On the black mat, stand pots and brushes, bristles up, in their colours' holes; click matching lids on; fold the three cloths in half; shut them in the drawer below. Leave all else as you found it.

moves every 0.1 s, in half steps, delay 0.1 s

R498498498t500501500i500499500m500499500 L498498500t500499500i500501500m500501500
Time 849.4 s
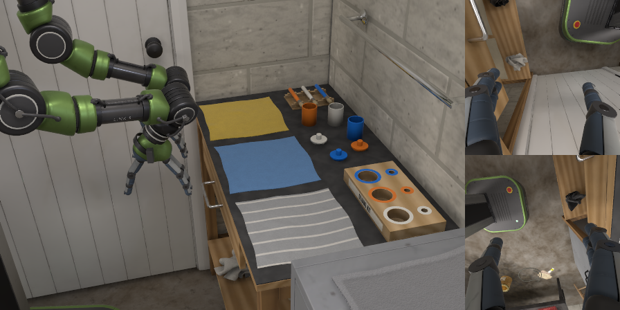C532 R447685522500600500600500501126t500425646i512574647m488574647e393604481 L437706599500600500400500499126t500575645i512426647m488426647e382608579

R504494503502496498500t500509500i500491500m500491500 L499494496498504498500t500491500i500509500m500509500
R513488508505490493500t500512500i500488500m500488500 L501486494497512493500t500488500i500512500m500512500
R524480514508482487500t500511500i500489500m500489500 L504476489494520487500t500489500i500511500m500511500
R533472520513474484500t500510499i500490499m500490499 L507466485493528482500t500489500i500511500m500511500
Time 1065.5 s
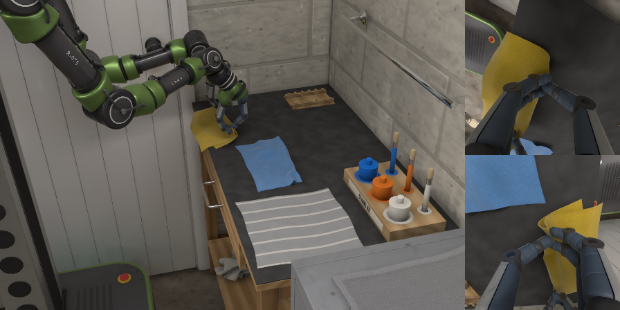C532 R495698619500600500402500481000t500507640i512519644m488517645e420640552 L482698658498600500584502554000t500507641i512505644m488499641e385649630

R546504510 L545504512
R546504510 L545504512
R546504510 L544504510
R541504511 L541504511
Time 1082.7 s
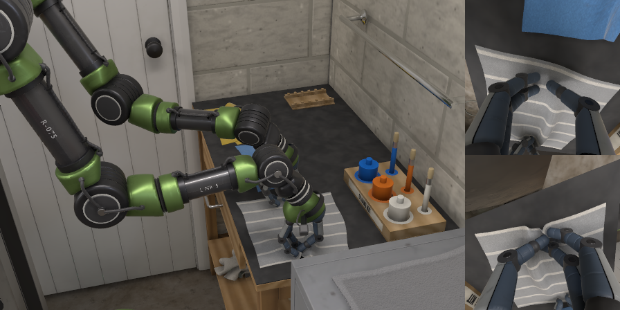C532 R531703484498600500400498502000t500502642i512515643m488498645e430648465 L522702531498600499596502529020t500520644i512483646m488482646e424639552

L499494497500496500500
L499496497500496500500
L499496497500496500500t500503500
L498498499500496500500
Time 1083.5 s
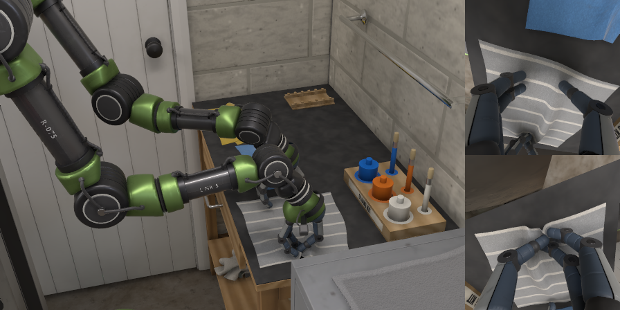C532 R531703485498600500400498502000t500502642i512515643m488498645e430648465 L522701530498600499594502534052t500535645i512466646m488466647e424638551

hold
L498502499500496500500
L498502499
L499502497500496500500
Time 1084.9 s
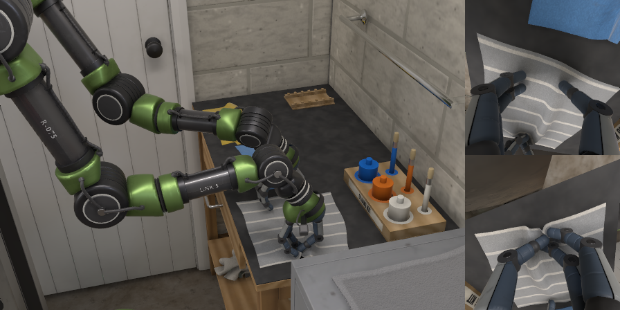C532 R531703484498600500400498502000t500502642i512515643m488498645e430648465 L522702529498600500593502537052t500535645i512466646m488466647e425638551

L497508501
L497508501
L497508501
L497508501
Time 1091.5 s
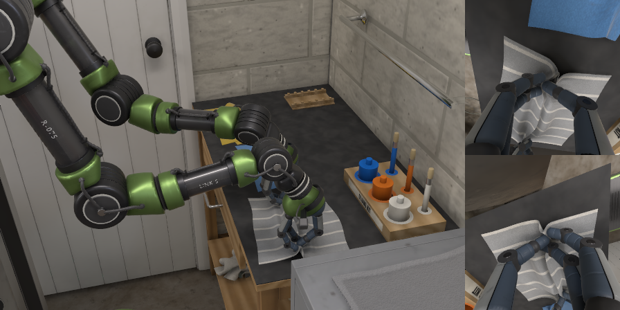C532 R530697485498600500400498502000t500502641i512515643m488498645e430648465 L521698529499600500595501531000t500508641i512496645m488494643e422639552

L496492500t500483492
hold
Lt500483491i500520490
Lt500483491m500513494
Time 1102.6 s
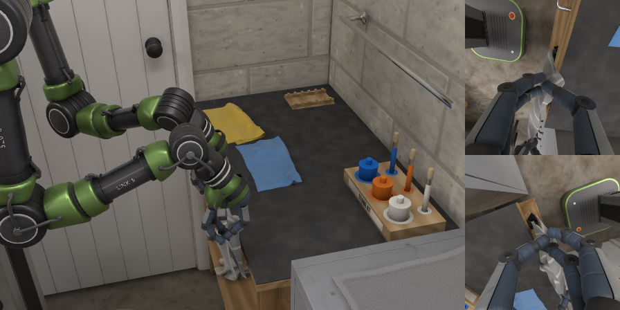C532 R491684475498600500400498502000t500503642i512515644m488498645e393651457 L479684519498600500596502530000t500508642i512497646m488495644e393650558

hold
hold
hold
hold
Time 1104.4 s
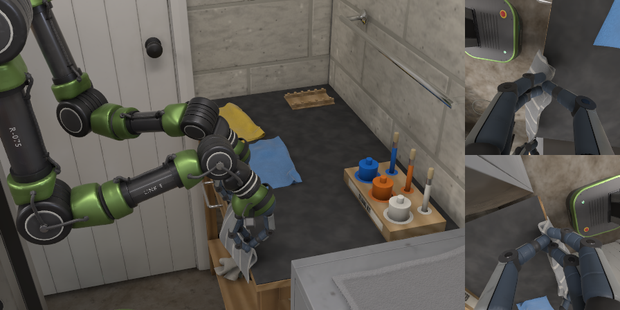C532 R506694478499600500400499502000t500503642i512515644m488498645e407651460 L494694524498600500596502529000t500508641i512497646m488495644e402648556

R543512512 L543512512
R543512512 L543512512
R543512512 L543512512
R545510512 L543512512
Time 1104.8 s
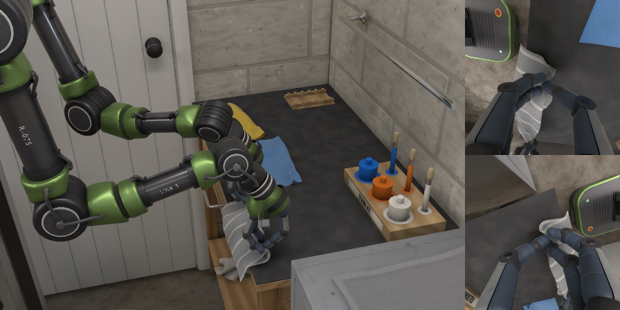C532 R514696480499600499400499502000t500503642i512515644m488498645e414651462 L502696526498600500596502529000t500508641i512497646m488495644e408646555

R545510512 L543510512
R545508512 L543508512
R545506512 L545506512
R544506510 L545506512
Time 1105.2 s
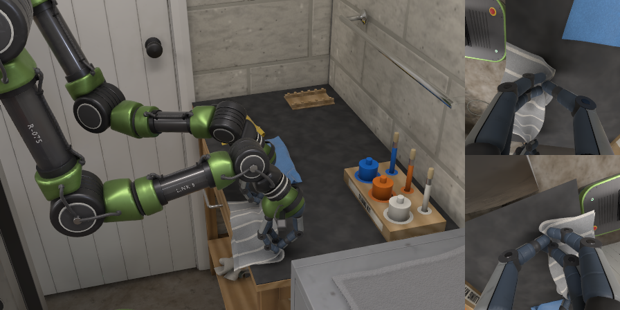C532 R522698482499600499400499502000t500503642i512515644m488498645e422650463 L510698528498600500596502529000t500508641i512497646m488495644e414644553

R545506511 L545506511
R545506511 L545506511
R545504512 L545506512
R543504512 L545504512t500482490
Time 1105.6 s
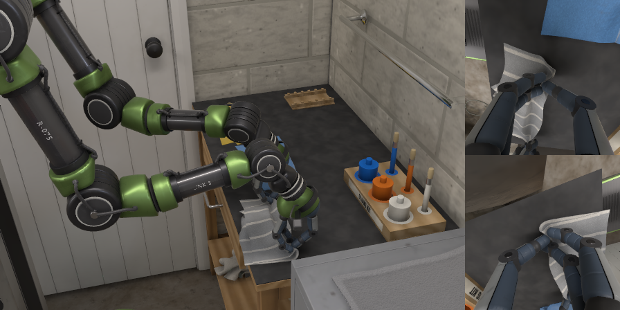C532 R530700484499600499400499502000t500503642i512515644m488498645e430648465 L518700530498600500596502529000t500508641i512497646m488495644e421640552

R541504511 L541504511
R535504508 L535504510
R529502508 L529502508
R521500507 L521502507
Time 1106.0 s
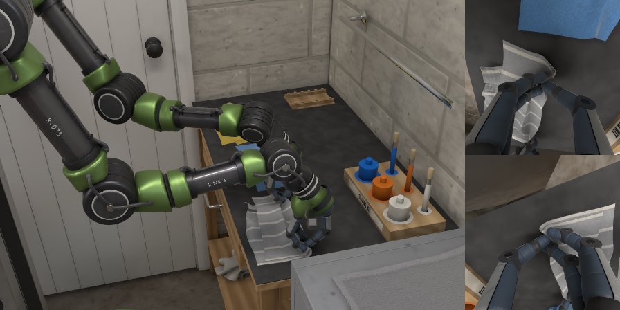C532 R537700485499600499400499502000t500503642i512515644m488498645e435646466 L525701531498600500596502529000t500508641i512497646m488495644e426637552

R511500505
L504498502
hold
hold
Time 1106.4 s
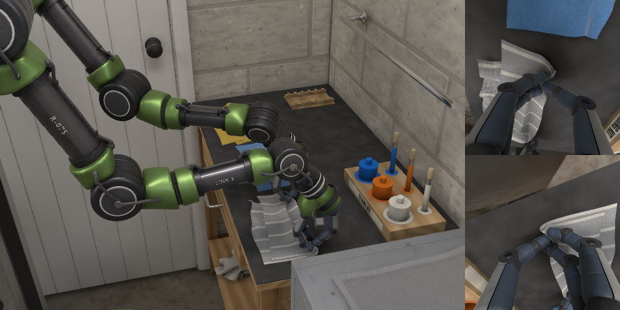C532 R540701486499600500400499502000t500503642i512515644m488498645e438645467 L528701532498600500596502530000t500508641i512497646m488495644e429635552

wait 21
Rt500518488m500482489 L499500502
R500500500t500509494i500493498m500491494 Lt500489495i500512493m500507497
Rt500490501i500501501m500510500 Lt500504501i500494498m500494501
Rt500477504i500506503m500521502 Lt500514504i500483501m500485503
R497498501t500477504i500508503m500518501 Lt500517504i500481501m500483503
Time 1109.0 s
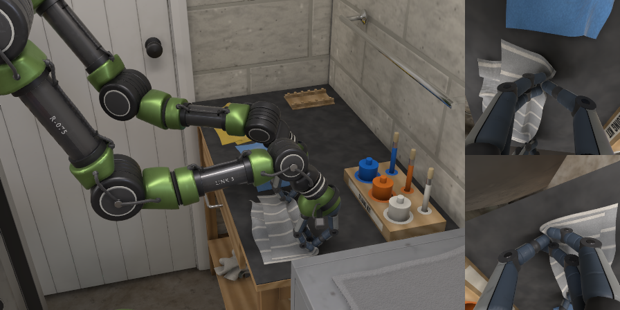C532 R540701486499600500400499502000t500500641i512515644m488500644e438645467 L528701532498600500596502530000t500508642i512495645m488493644e429635552

Rt500477504m500518502 Lm500487502
Rt500490501i500503501m500511501 Lt500506501m500494501
R497496501m500508501 L497498501t500501500i500495500
R497494501m500508501 L497494501
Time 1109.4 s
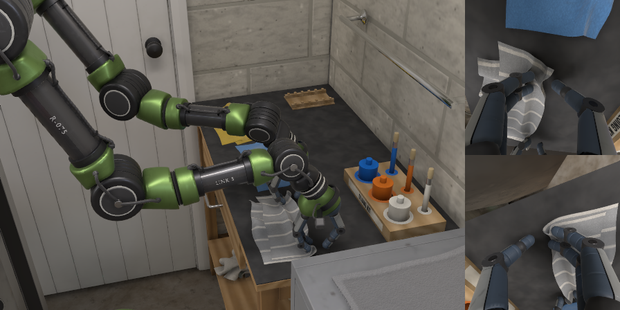C532 R540701486499600500400499502025t500477645i512522647m488517645e438645467 L528701532498600500596502530028t500524645i512478647m488478647e429635552

R497490501 L497490501i500500499
R496482500m500505501 L496482500i500501500
R494474500m500501501 L496476500500502500500
R490470498m500499500 L494470500
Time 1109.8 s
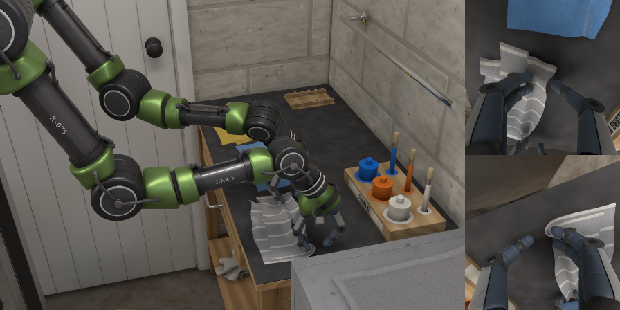C532 R540699486499600500400499502029t500477645i512523647m488525647e438645467 L528699532498600500596502530029t500523645i512477646m488478647e429636552

R490470498m500497500 L492470499i500501500
R492478499 L492478499
hold
hold
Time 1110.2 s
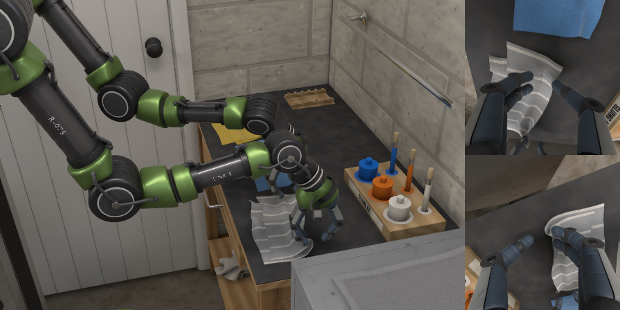C532 R538695486499600500400499502028t500477645i512523647m488523647e437645467 L527695532498600500596502529029t500523645i512478646m488478647e428636552

R497498501
hold
hold
Ri500515500
Ri500516501
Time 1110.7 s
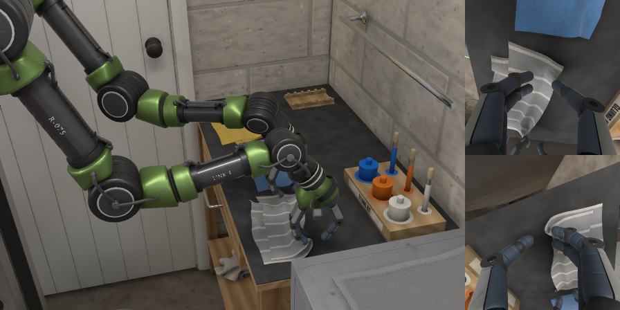C532 R538695486499600500400499502028t500477645i512523647m488522647e437645467 L527695532498600500596502529028t500523645i512478646m488478647e428636552

Ri500516500
Ri500514499
hold
hold
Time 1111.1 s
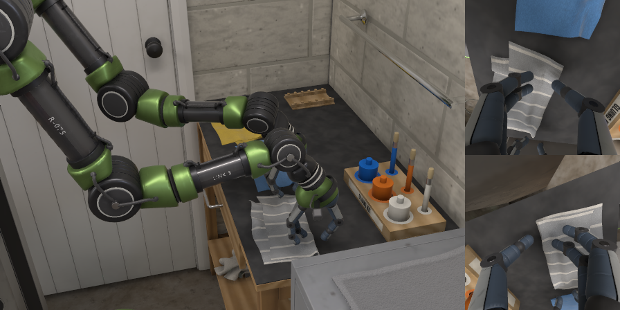C532 R538695486499600500400499502038t500477645i512542647m488522647e437645467 L527695532498600500596502529028t500523645i512478646m488478647e428636552

hold
hold
hold
L490492504500492496500
L479486509500482494500
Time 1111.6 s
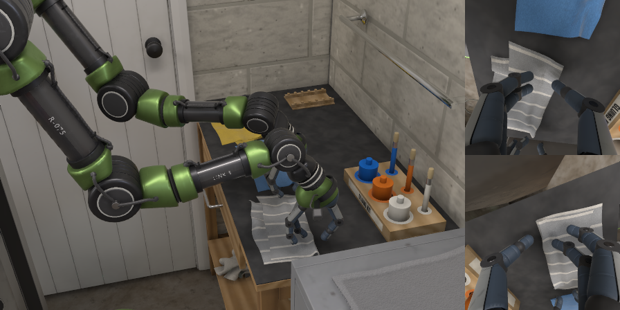C532 R538695486499600500400499502040t500477645i512546646m488522647e437645467 L526695532499600500595501530028t500523645i512478646m488478647e427637552

L464478513502470490500
L456470516500462489500
L452472517499458487500
L454478517499456487500
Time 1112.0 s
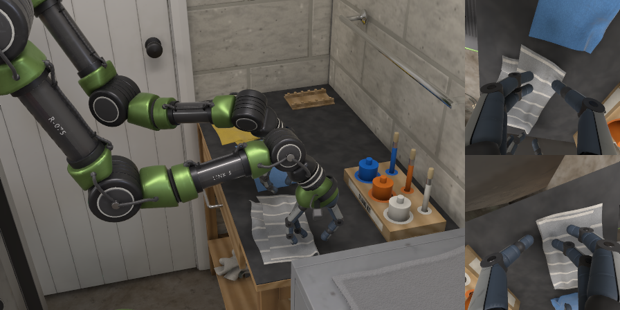C532 R538695486499600500400499502040t500477645i512546646m488522647e437645467 L520691534505600500588495548028t500523645i512478646m488478647e420641553

L455486518497456488500
L458492517495454487500
L460498518492454488500
L460500518492456488500
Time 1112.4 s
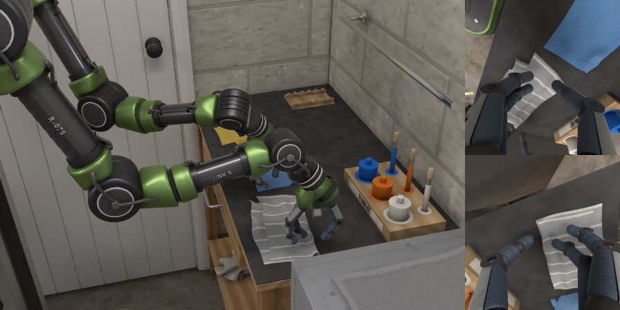C532 R538695486499600500400499502040t500477645i512546646m488522647e437645467 L513689537513599499571491570028t500523645i512478646m488478647e412644554

L460500518492456488500
L458500517493456486500
L458502517493456486500
L461502516492456488500
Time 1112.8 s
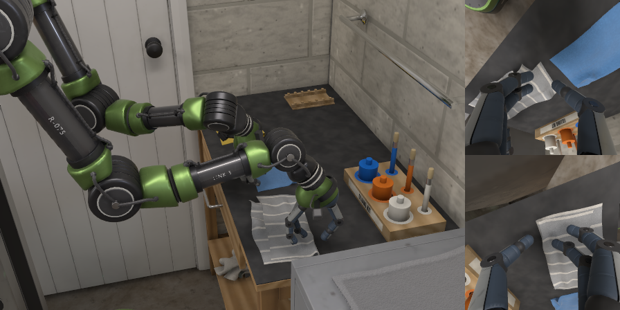C532 R538695486499600500400499502040t500477645i512546646m488522647e437645467 L507689540521598499550490586028t500523645i512478646m488478647e406647556

L461502516492456488500
L461500516492456488500
L460502518492456488500
L461500516493456486500
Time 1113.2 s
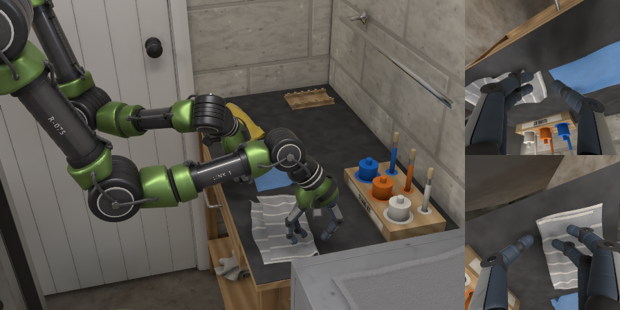C532 R538695486499600500400499502040t500477645i512546646m488522647e437645467 L501690543529596501525492597028t500523645i512478646m488478647e401648558

L461502516492456488500
L461500516492456488500
L460500518492456488500
L461500516491456485500
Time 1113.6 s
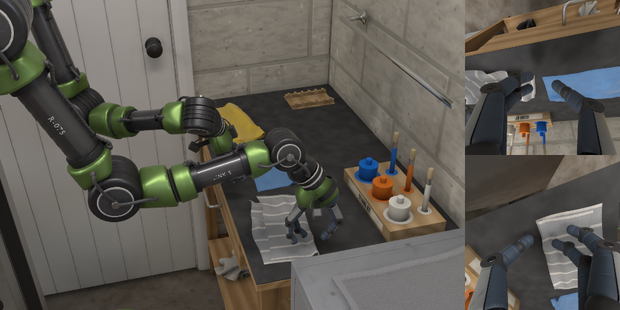C532 R538695486499600500400499502040t500477645i512546646m488522647e437645467 L495690545535594504502495600028t500523645i512478646m488478647e397649559

L461504516488456486500
L461506516486456487500
L463510517484458487500
L464512518481460488500
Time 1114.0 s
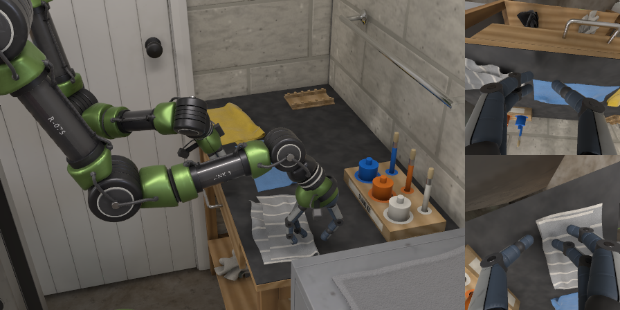C532 R538695486499600500400499502040t500477645i512546646m488522647e437645467 L488691548542591508472504596028t500523645i512478646m488478647e391651561

L464514518479460487500
L464514518479460487500
L465514516478462486500
L465516516478462486500
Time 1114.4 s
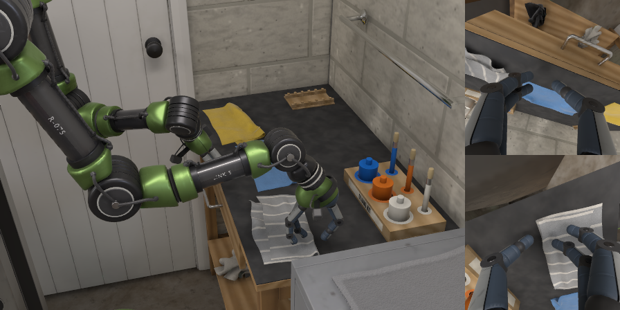C532 R538695486499600500400499502040t500477645i512546646m488522647e437645467 L482693551547588507452519586028t500523645i512478646m488478647e385651564

L465516516478462486500
L464514518478460486500
L464514518478460486500
L465514516478462486500
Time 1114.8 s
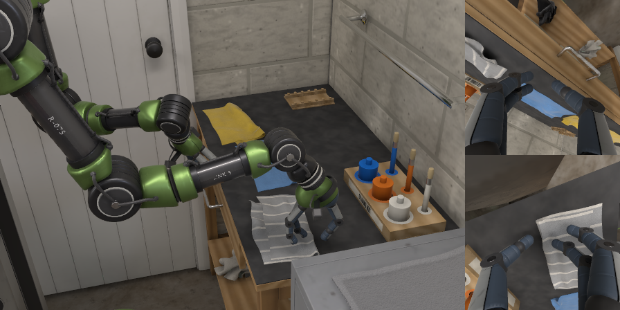C532 R538695486499600500400499502040t500477645i512546646m488522647e437645467 L477696553552585507438532571028t500523645i512478646m488478647e380651566

L465516516478462486500
L465516516478462486500
L467514516478460486500
L465514516478460486500
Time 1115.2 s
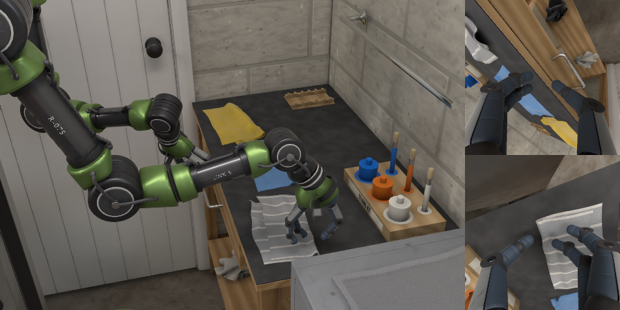C532 R538695486499600499400499502040t500477645i512546646m488522647e437645467 L471699557558581509426548547028t500523645i512478646m488478647e370651570

L465516516478462486500
L465516516478462486500
L470522515478462486500
L474528515475462487500
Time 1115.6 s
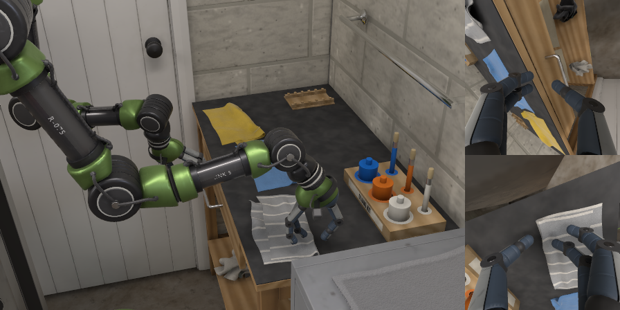C532 R538695486499600499400499502040t500477645i512546646m488522647e437645467 L466702559562578513422558523028t500523645i512478646m488478647e362650571

L482540516475462487500
L489548515472464488500
L496554516474468489500
L498554514476472490500
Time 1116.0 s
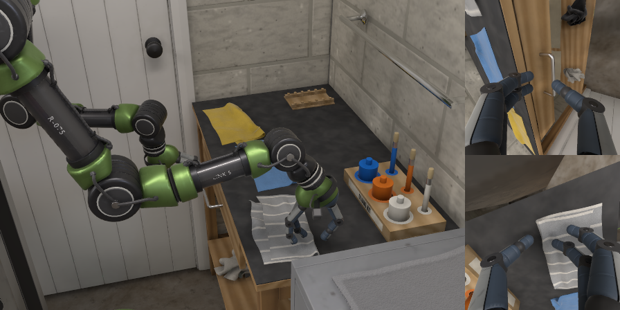C532 R538695486499600499400499502040t500477645i512546646m488522647e437645467 L464708562564576514424565499028t500523645i512478646m488478647e358649571

L500546511483480493500
L501534507489486495500
L503524503
L504516502
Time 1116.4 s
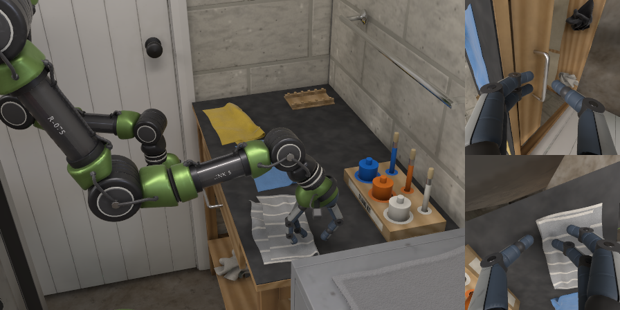C532 R538695486499600499400499502040t500477645i512546646m488522647e437645467 L464716564565574515428567483028t500523645i512478646m488478647e357649570

L502510501
hold
hold
hold
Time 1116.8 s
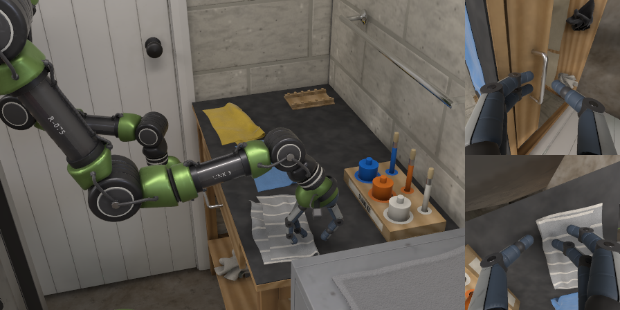C532 R538695486499600499400499502040t500477645i512546646m488522647e437645467 L465718564565574515428567483028t500523645i512478646m488478647e357649570

Lm500501500
L502502501501500498500t500497499i500503499m500504499
L504506502t500498500i500502500m500502500
L506510502502500496500t500496499i500503499m500504499
L506512502t500492498i500506499m500506498
L504512500500502496500t500500501i500500501m500499500
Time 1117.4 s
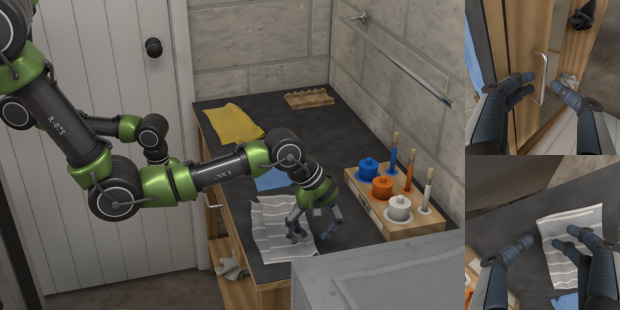C532 R538695486499600499400499502040t500477645i512546646m488522647e437645467 L466719564566573515429568484020t500519644i512481646m488482646e358649570

L504512500500502496500
L504510502i500497501
L506510502502500496500
L506512502t500501500
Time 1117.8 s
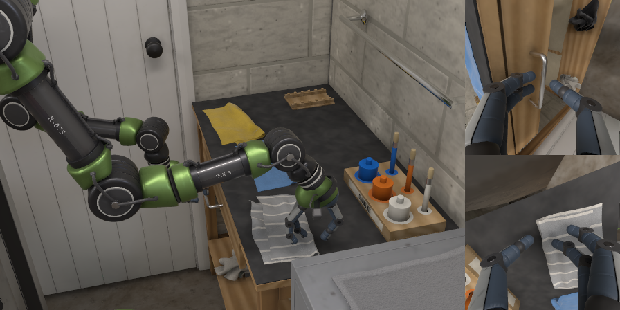C532 R538695486499600499400499502040t500477645i512546646m488522647e437645467 L467721564568572515430570484024t500521646i512480647m488480646e358649569

L506512500
L506510500501500498500
L507510503
L507510503
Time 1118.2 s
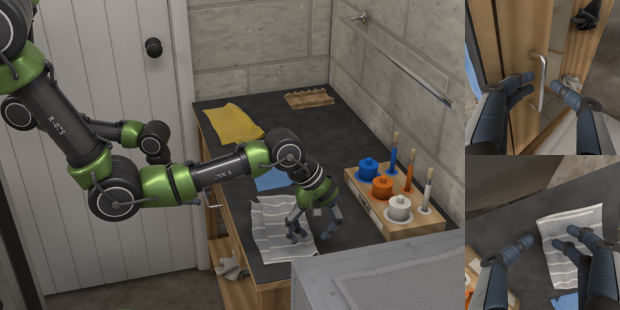C532 R538695486499600499400499502040t500477645i512546646m488522647e437645467 L468723565569571516431570484024t500521646i512480647m488480646e359649569

L508510501
L508510501
L508510501
L508508501
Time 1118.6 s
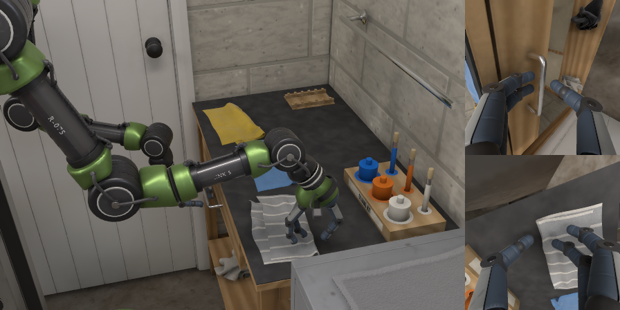C532 R538695486499600499400499502040t500477645i512546646m488522647e437645467 L470725565569571516431570485024t500521646i512480647m488480646e361650569

L508508501
L507508503
L507508503
L506506502
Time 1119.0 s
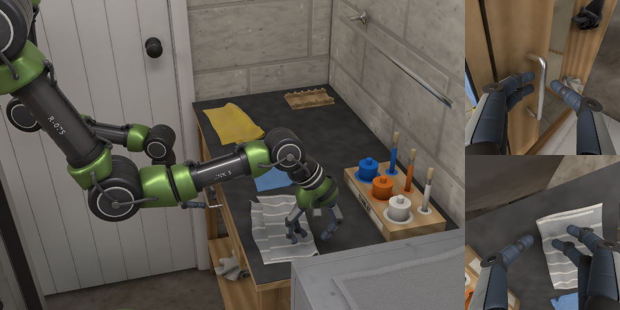C532 R538695486499600499400499502040t500477645i512546646m488522647e437645467 L472727565569571516431570484024t500521646i512480647m488480646e363650568

L504504500
L502502501
hold
L500500500
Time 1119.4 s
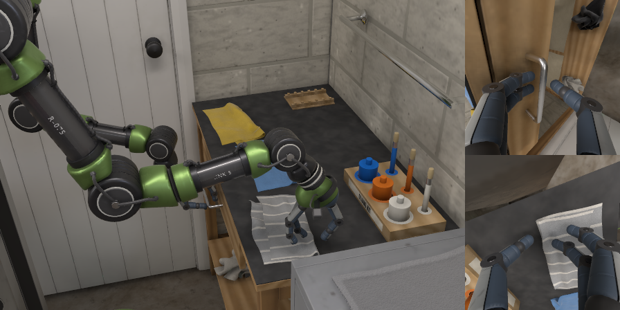C532 R538695486499600499400499502040t500477645i512546646m488522647e437645467 L473728566569571516431570484024t500521646i512480647m488480646e364650568

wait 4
Lt500495500i500505500m500504500
hold
Lt500495500i500505500m500504500
Lt500495500i500505500m500504500
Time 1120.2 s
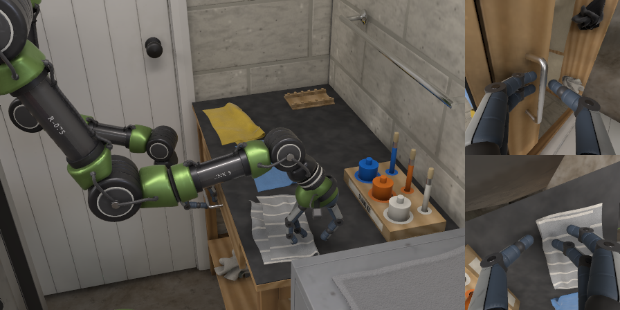C532 R538695486499600499400499502040t500477645i512546646m488522647e437645467 L473728566569571516431570484016t500517646i512484647m488483646e364650568

Lt500495500i500505500m500504500
Lt500495500i500505500m500504500
Lt500495500i500505500m500505500
Lt500495500i500505500m500505500
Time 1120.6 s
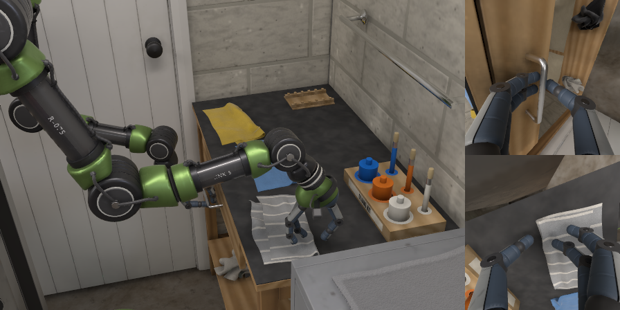C532 R538695486499600499400499502040t500477645i512546646m488522647e437645467 L473728566569571516431570484006t500511646i512489647m488487646e364650568

Lt500495500i500506500m500505500
Lt500495500i500505500m500505500
Lt500499500m500505500
Lt500498499i500502499m500501500
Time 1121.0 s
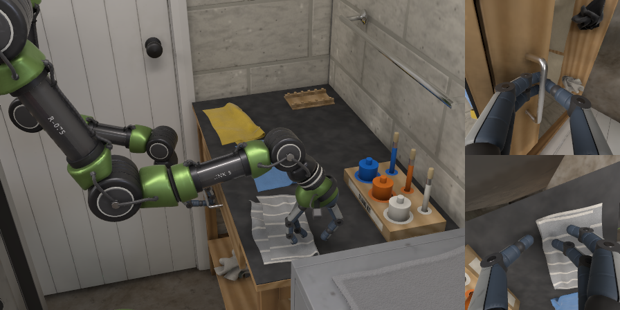C532 R538695486499600499400499502040t500477645i512546646m488522647e437645467 L473728566569571516431570484000t500508646i512494647m488493647e364650568

Lt500488493i500510495m500507496
Lt500478487i500517491m500514492
Lt500473483i500521488m500519490
L496496498501500498500t500475484m500517491
Lt500477485
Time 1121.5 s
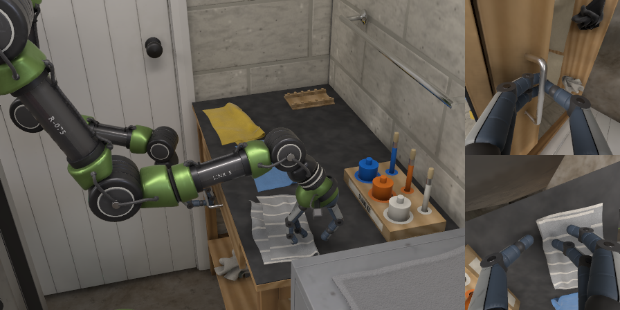C532 R538695486499600499400499502040t500477645i512546646m488522647e437645467 L473729566569571516431570484000t500503644i512497645m488496645e365650568

hold
Lt500478486
hold
hold
